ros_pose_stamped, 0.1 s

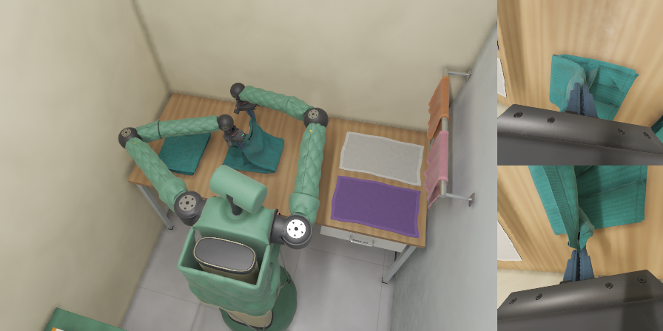R 805 171 1032, 0 -32 -95, 0 95 -32, 3. L 578 172 1032, -1 -32 -95, 1 95 -32, 3. Base. Camera -510 -339 2698, 49 22 -84, 27 -96 -10
right_pose: {position: {x: 0.8053, y: 0.1712, z: 1.0318}, orientation: {x: -0.002, y: -0.987, z: 0.160, w: 0.001}}
right_gripper: {position: 0.0034}
left_pose: {position: {x: 0.5782, y: 0.1724, z: 1.0316}, orientation: {x: -0.006, y: -0.987, z: 0.162, w: 0.002}}
left_gripper: {position: 0.0032}
base: {forward: 0.0000, left: 0.0000, turn_left: 0.000}

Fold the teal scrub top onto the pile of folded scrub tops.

right_pose: {position: {x: 0.8066, y: 0.2038, z: 1.0028}, orientation: {x: -0.003, y: -0.983, z: 0.181, w: 0.000}}
right_gripper: {position: 0.0002}
left_pose: {position: {x: 0.5796, y: 0.2050, z: 1.0040}, orientation: {x: -0.003, y: -0.984, z: 0.179, w: 0.001}}
left_gripper: {position: 0.0017}
